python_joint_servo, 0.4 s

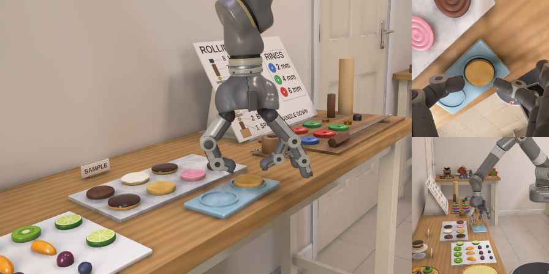R joints -53 43 -34 111 28 43 99, 513 219 41, 0 0 -100, -44 -90 0, 44, tips 0 -37 159, 30 99 173, 0 31 161, -30 99 173. Torso joints 748. Camera -96 658 292, 84 -48 -24, -51 -86 -6
arm.servo_j([-0.931, 0.756, -0.591, 1.945, 0.492, 0.759, 1.728])
arm.gripper.move(0.044)
arm.move_thumb(0.000, -0.037, 0.159)
arm.move_index(0.030, 0.099, 0.173)
arm.move_middle(0.000, 0.031, 0.161)
arm.move_ring(-0.030, 0.099, 0.173)
torso.move(0.748)

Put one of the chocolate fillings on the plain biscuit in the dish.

arm.servo_j([-0.883, 0.798, -0.652, 1.768, 0.407, 0.938, 1.780])
arm.gripper.move(0.076)
arm.move_thumb(0.000, -0.052, 0.175)
arm.move_index(0.030, 0.119, 0.161)
arm.move_middle(0.000, 0.049, 0.177)
arm.move_ring(-0.030, 0.119, 0.161)
